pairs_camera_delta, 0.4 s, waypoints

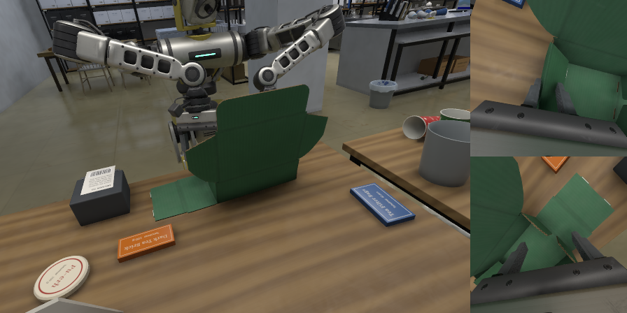R -82 -1 675, 9 96 27, -96 1 27, 88. L 132 -28 761, 21 98 5, -93 21 -30, 30. Base. Camera 448, -8 -86 -51

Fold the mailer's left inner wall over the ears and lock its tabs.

R: position x=-2 y=-3 z=+0 rotation rx=+10.5 ry=+26.1 rz=+12.0 | L: position x=+0 y=+1 z=+1 rotation rx=+0.4 ry=+0.3 rz=-0.2 grip=-30 | base forward=+0 left=+0 turn_left=+0.0
